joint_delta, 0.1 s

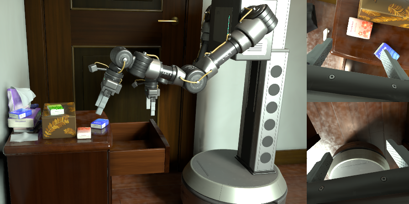R joints 13 -5 -23 98 1 -112 23, 455 -98 560, 0 0 -100, 0 -100 0, 110. L joints 47 3 9 67 1 -90 -12, 741 337 712, 41 -1 -91, -3 -100 0, 98. Torso joints 558. Camera 801 1627 1092, -20 -94 -27, -98 20 3

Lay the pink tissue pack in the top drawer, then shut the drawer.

R502500500504501494500500 L502500500502500496500500 T474
